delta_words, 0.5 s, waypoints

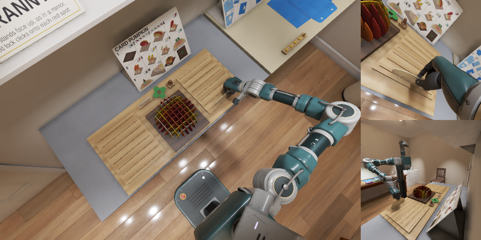R 273 983 448, 0 100 0, -66 0 75, 0, tips 15 39 125, 16 56 126, 7 44 74, -10 40 66, -21 39 59. Base. Camera 1082, 1 96 28, 100 -1 0

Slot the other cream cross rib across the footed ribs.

R down 4 near 1 tipaway 0t500508498i501492498m500500496r500500495l500500497 B500500500
